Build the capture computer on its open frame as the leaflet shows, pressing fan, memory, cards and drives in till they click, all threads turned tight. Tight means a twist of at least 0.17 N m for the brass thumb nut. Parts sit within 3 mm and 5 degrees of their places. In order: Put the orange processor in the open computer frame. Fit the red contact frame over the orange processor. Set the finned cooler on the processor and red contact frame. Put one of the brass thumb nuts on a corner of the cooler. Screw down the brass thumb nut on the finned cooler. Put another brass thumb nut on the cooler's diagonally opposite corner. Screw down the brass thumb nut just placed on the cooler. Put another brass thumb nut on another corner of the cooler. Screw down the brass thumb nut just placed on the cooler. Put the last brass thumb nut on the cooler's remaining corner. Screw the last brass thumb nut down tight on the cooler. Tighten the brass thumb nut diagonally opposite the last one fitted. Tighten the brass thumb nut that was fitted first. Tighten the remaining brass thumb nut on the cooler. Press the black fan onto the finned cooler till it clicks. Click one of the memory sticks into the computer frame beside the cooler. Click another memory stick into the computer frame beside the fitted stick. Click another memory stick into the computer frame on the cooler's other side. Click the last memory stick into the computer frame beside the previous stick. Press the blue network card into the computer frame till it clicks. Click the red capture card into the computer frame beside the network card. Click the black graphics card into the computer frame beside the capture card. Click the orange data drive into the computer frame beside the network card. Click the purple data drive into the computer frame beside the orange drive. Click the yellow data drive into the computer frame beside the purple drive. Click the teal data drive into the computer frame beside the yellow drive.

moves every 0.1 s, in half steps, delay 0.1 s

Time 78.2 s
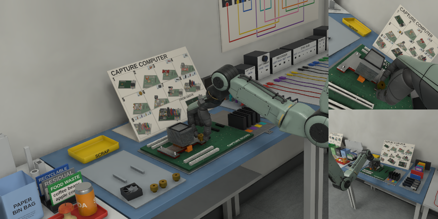C521 R512657595499600501442499581014t516532649i526578650m508554585r486550575e596625519

Rt494509500i506492500
Rt503510500i498490499
Rt509511499i494488497
Rt510507499i494491497
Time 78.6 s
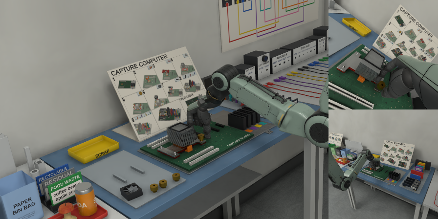C521 R512657595499600501442499581000t504543649i537568650m508554585r486550575e596625519

Rt510506499i495493497
Rt510506499i495493497
Rt511506499i494493497
Rt512506498i493493497
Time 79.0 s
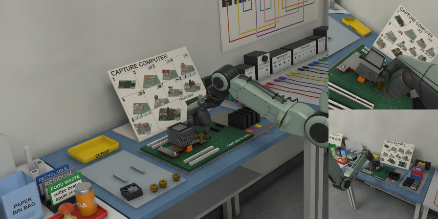C521 R512657595499600501442499581000t507542649i534569650m508554585r486550575e596625519

Rt513507497i493492496
Rt513509497i494491496
Rt512511497i495490497
Rt511512497
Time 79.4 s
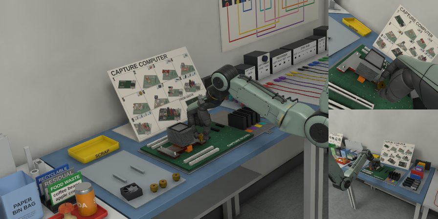C521 R512657595499600501442499581007t514537649i526573651m508554585r486550575e596625519

Rt506500500i497500500
Rt503498499i498502499
Rt502496499i499504499
Rt498497499i501503499
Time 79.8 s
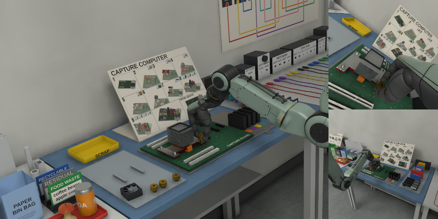C521 R513657595499600501442499581011t521535649i521576651m508554585r486550575e596625519

Rt491499500i508501500
Rt485504500i514496500
Rt484508500i515492500
Rt490509500i509491500
